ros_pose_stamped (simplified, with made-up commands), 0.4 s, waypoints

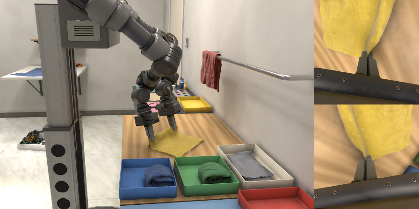R 292 -31 41, 25 -20 -95, 74 -59 32, 3. L 406 114 41, 25 -19 -95, -74 59 -32, 2. Base. Camera 289 -1168 537, 2 96 -28, 100 -2 1
right_pose: {position: {x: 0.2924, y: -0.0312, z: 0.0415}, orientation: {x: 0.889, y: 0.427, z: 0.072, w: 0.147}}
right_gripper: {position: 0.0027}
left_pose: {position: {x: 0.4059, y: 0.1143, z: 0.0414}, orientation: {x: -0.428, y: 0.889, z: -0.145, w: 0.073}}
left_gripper: {position: 0.0024}
base: {forward: 0.0000, left: 0.0000, turn_left: 0.000}

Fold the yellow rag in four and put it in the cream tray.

right_pose: {position: {x: 0.2758, y: -0.0184, z: 0.0244}, orientation: {x: 0.887, y: 0.426, z: 0.078, w: 0.158}}
right_gripper: {position: 0.0000}
left_pose: {position: {x: 0.3898, y: 0.1283, z: 0.0243}, orientation: {x: -0.427, y: 0.887, z: -0.157, w: 0.078}}
left_gripper: {position: 0.0000}
